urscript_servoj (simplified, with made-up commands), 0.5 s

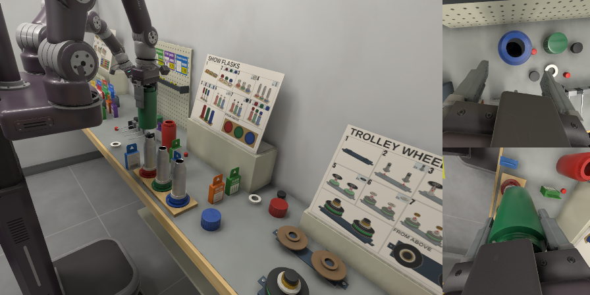R joints -17 9 13 134 2 24 -101, 306 -108 308, -1 1 -100, 89 45 0, 70. L joints 40 52 36 39 30 43 -76, 546 500 196, 39 -11 -92, -27 -96 1, 88. Torso joints 850. Base. Camera -97 -918 598, 63 62 -46, 74 -67 10
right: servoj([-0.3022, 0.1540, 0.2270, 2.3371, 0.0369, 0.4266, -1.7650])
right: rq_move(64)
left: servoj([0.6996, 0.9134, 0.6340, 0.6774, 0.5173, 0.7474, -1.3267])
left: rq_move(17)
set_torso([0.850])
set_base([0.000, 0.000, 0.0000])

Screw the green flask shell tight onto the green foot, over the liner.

right: servoj([0.1422, 0.1050, 0.2592, 2.4030, 0.0136, 0.3777, -2.5040])
right: rq_move(101)
left: servoj([0.7000, 0.9038, 0.6342, 0.6821, 0.5149, 0.7505, -1.3235])
set_torso([0.846])
set_base([0.000, 0.000, -0.0001])
